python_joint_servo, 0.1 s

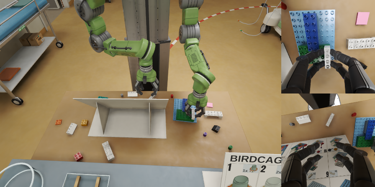R joints -42 -46 40 113 129 136 101, 230 -65 160, 0 0 -100, 35 94 0, 43, tips 19 -30 146, 18 29 146, -18 29 146, -18 -30 146. L joints -7 -36 44 80 146 107 41, 339 164 49, -1 0 -100, 38 93 -1, 9, tips 18 10 147, 18 -15 147, -18 -13 146, -18 12 146. Torso joints 800. Base. Camera 842 -151 802, -68 5 -73, 15 99 -7
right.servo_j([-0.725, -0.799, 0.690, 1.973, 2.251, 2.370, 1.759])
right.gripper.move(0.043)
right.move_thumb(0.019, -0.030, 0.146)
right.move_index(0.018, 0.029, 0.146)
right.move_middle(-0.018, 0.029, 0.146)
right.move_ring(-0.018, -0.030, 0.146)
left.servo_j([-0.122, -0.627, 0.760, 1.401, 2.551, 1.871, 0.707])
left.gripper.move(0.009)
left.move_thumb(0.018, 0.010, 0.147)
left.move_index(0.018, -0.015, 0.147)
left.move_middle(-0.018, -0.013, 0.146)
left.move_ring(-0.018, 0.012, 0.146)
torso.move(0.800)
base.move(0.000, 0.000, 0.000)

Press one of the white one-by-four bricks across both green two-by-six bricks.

right.move_index(0.018, 0.030, 0.146)
left.servo_j([-0.124, -0.631, 0.757, 1.405, 2.553, 1.866, 0.711])
left.gripper.move(0.000)
left.move_thumb(0.018, -0.014, 0.133)
left.move_index(0.018, 0.020, 0.127)
left.move_middle(-0.018, 0.020, 0.127)
left.move_ring(-0.018, -0.018, 0.128)
